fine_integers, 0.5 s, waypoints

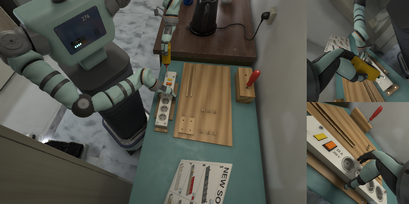R 379 162 50, -1 -1 -100, 81 58 -1, 75, tips 12 -4 104, 18 83 105, 3 83 105. L 281 270 249, 0 0 -100, -55 84 0, 37, tips 14 -14 105, 19 -65 105, 4 -63 105. Base. Camera 731 -160 819, -42 28 -86, 68 73 -9
37865,16169,4981,-14341,-27877,177,7464,1237,-431,10436,1758,8293,10503,311,8294,10544,28064,26961,24944,-8984,30089,-37,3717,1372,-1379,10461,1928,-6451,10514,435,-6262,10477,0,0,0

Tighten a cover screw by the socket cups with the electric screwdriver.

35272,12407,9865,-14971,-27531,175,7418,1238,-392,10428,1751,8314,10503,318,8340,10539,28058,26946,25033,-8985,30090,-33,2252,1671,-3793,9851,1787,-4767,10129,410,-5635,10308,-2,-5,2
